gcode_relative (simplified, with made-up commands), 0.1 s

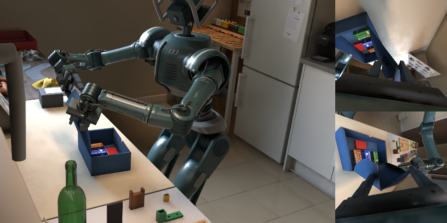R 483 -55 1011, -14 85 -51, -9 50 86, 96. L 533 114 966, 1 -64 -77, 82 -43 37, 45. Base. Camera 954 1457 1602, -47 -80 -38, -87 48 6

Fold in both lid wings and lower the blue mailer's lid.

T1 G91 G1 X6.6 Y0.8 Z-0.9 A-0.3 B5.6 C-5.4 S106.5
T2 G91 G1 X0.0 Y0.0 Z0.0 A0.0 B0.0 C0.0 S44.6
